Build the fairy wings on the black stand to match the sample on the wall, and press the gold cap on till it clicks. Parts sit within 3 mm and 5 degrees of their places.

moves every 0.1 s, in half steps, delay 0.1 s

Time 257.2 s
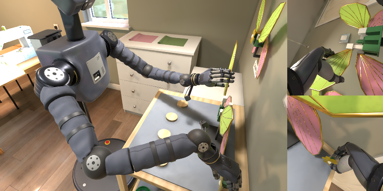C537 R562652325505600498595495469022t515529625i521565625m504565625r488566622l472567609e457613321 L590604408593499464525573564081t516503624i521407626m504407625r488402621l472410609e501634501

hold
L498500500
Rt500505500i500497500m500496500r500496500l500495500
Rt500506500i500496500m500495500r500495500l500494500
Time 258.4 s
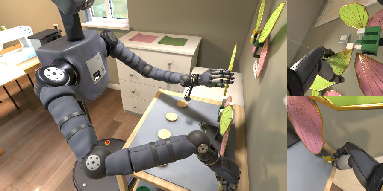C537 R562653325505600498595495469002t515538625i521556626m504554626r488552622l473553610e457613321 L590604408593498464525573564081t516503624i521407626m504407625r488402621l472410609e501634501

Rr500498499
Ri499494498m500497499r500498499l500498500
Rt500509497i499493498
hold
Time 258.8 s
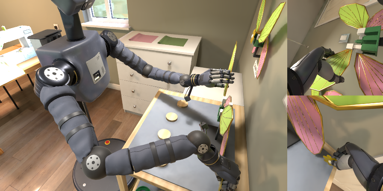C537 R562653325505600498595495469001t516540625i521556626m504554625r487551622l473551610e457613321 L590604408593498464525573564081t516503624i521407626m504407625r488402621l472410609e501634501

hold
Rt500513495i500492497 L498502500t499488501i499505500m501504500r500503501l499500500
R498494500t500514495m501497498 L498508500t499487501i499506500r500504501
R498484500i499491497r501498499 L498514499501502498500t499487501m501505500l500501500e507490511
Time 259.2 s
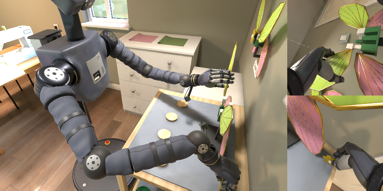C537 R562653325505600498595495469000t515540624i522556626m504554625r487551622l473551610e457612321 L590605408593498464525573564080t516502624i520408625m504408625r487402622l472411609e501634501

R498472500r501497499 L498520499503502495500t499487501r500503500l501500500e509488512
R493462504 L498520500e504492509
R487456505t500514495r500498499 L498520500501500498500t500490501i500504500m500503500r500502500e501496506
R472458511 L498512500t500497500i500501500m500501500r500501500e501498504
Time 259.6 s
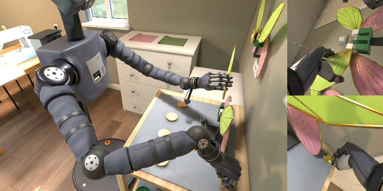C537 R560644326505600498595495469000t515540625i521556626m504554625r488550622l473551610e457610319 L590609407593496464528571564079t516502624i521408625m505408625r487402622l473411609e502632503

R456464520 L498508500t500501500i500499500m500499500r500499500e500500502
R444472531 L496504501t500502500i500498500m500498500r500498500l500499500e498502500
R440478540 L492502502t499503500i500497500m500497500r500497500l500498499e495504503
R450478548 L483500504500502500500t500504500i500496500m500496500r500496500l500496499e488510509
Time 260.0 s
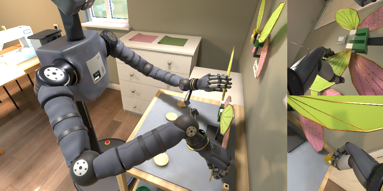C537 R548638333505600498595494469000t515540625i521556626m504554625r487550622l473551610e449610314 L589610408593496464528571564086t516507624i521405625m505405625r487399622l473411609e501633504

R466472552 L471500509t499509498i500492500m500486500r500488497l499485493e482514517
R482468560500498502500 L464504511503506505500t499509497i500489498m500487499r500491498l500487494e480510528
R496464565500496502500 L462508512507512513500t499492501i500505500m499507500r500507501l500505501
R505460567500496502500 L467514508512518522500t500489502i500514501m499512500r501510502l500512504
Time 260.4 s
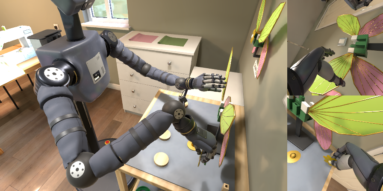C537 R545632344505600498595495470000t515540624i521556626m504554625r487550622l473551610e451609315 L582611409591501459528571565096t515512623i521398625m504396625r487393620l473405607e498635509

R508460564 L474524503514524529500t500492502i500515501m500513500r500509501l499512502
R514462562500498502500 L479530499517524535500t500492500i500512500m500512500r500511500l499508500
R516462562500496502500 L481536497520522538500t500488500i500511500m500512500r500512500l499506499
R519460559500496502500 L478544495521518542500t500488500i501511500m500512500r500512500l500509499
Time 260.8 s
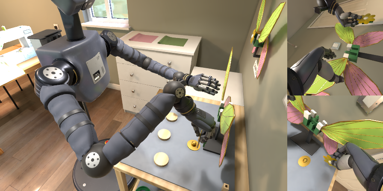C537 R548623358504600498596496472000t515540624i521556626m504554625r487550622l473551610e462607322 L576619409579529446522569569066t515497624i520417625m504415625r487409621l473421610e502624520

R523458558 L479550497522514544500t500488500i501512500m500512500r500512500l500503500
R525458558 L476554496522510544500t500489500i500505500m500511500r500512500l500504500
R527460557500498502500 L476556494522506546500t500489500i500505500m500505500r500512500
R529460555 L472560489522502546500t500498500i500502500m500501500r500506500
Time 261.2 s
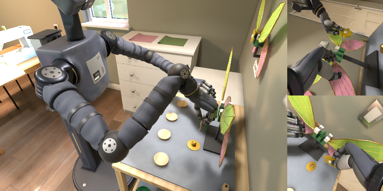C537 R553614371502600498596497473000t515540624i521556626m504554625r487550622l473551610e472602331 L570632408560561448506561579040t515483624i521427626m504428625r487424622l472426609e506617522

R530458554 L471562485522500546500t500497500i500505500m500502500r500505500
R530458554500498500500 L472562480522496544500t500498500i500501500
R532458552e539460546 L473558476522492544500t500495500
R535462547e533452539 L474554470524486544500i500501500
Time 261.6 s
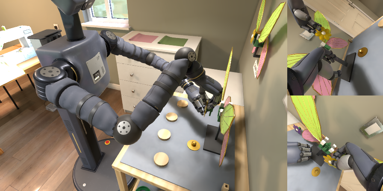C537 R560605382502600498597498474000t515540624i521556626m504554625r487550622l473551610e482595341 L563646404535585462484546587035t515480624i521430626m504430625r487429622l472427609e508620515

R537468540e527446532 L474546461523482542500t500492499i500504499m500502500
R541480523500498500500e523458531 L475534453522478538500t500498500i500499500m500499500
R543494507t499514495m500498499e518476530 L475522442523474533500i500498500m500499500
R538508496502500500500e509494520 L476508432522468529500t500502500m500499500
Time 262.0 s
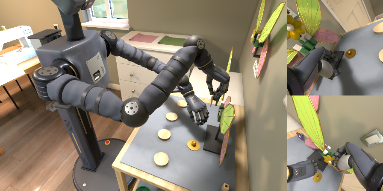C537 R570601388501600499597499475000t515540624i521556626m504554625r487550622l473551610e487586348 L556655393510598484456519588031t515476624i521430625m504429625r487429622l472427609e511623499

R529518491e504500509 L479498427521462524500
R516518492 L481490426519462516500
R505512497 L483490432515466511500
R500506500 L487502450510474508500
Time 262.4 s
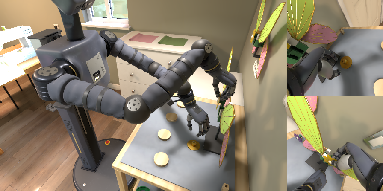C537 R573604387501600499597498475000t515540624i521556626m504554625r487550622l473551610e487586350 L552654379501600498433502574032t515476624i521430625m504429625r487429622l472427609e512620476

L492516469507482502500
L498522486504490501500
L499520496
L500512500
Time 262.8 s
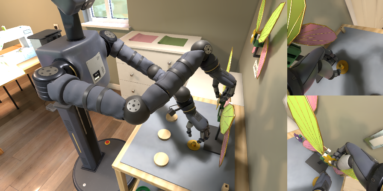C537 R573604387502600499597498475000t515540624i521556626m504554625r487550622l473551610e487586350 L551658376499600501428499570032t515476624i521430625m504429625r487429622l472427609e511620470

hold
L500500500
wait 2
R500504500 L500506500
R498508500 L500514500
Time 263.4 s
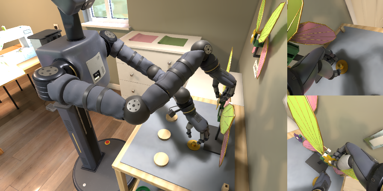C537 R573605387502600499597498475000t515540624i521556626m504554625r487550622l473551610e487587350 L551660376499600500429499570032t515476624i521430625m504429625r487429622l472427609e511621470

R498510500i500490496m500498500 L502524500500500498500
R500512500 L502532500
R500512502 L500532500
R500510502 L500526500
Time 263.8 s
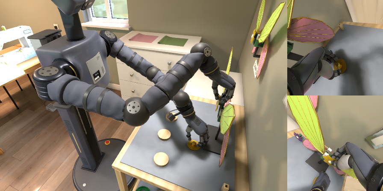C537 R573608387501600499597498475000t515539625i521555626m504554626r487551622l473551610e487588349 L552666376500600500429500570032t515476624i521430625m504429625r487429622l472427609e509623469

L500514500
R498502500 L500506500
hold
hold
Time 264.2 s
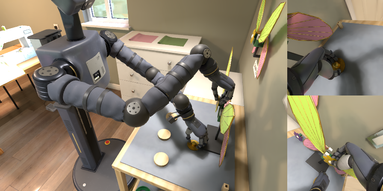C537 R573608387502600499597498475000t515539625i521555626m504554626r487551622l473551610e487589349 L552667376500600500429500570032t515477624i521430625m504429625r487429622l472427609e508624469

Lt500496500i500504500m500504500r500504500l500504500
Li500505500m500505500r500505500
Lt500496500i500505500m500505500r500505500l500505500
Lt500496500i500505500m500505500r500505500l500505500
Li500505500m500505500r500505500l500506500
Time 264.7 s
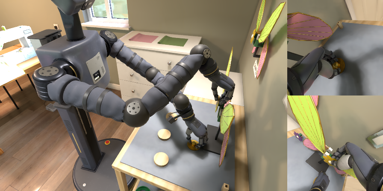C537 R573608387502600499597498475000t515539625i521555626m504554626r487551622l473551610e487589349 L552667376500600500429500570023t515472624i521435625m504435625r487434622l472432609e508624469

Lt500497500i500505500m500505500r500505500l500506500
Lt500497500i500501500m500505500r500505500l500506500
Lt500501500m500503500r500505500l500506500
Lt500496499i500504499m500501499r500504500
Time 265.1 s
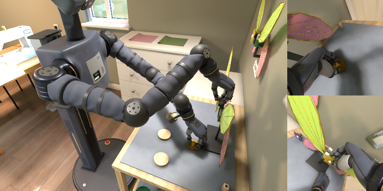C537 R573608387502600499597498475000t515539625i521555626m504554626r487551622l473551610e487589349 L552667376500600500429500570017t515470624i521437626m504440626r487441622l472440610e508624469

Lt501491497i499507498m500501498
hold
Lt500491498m500503499r500501500
hold
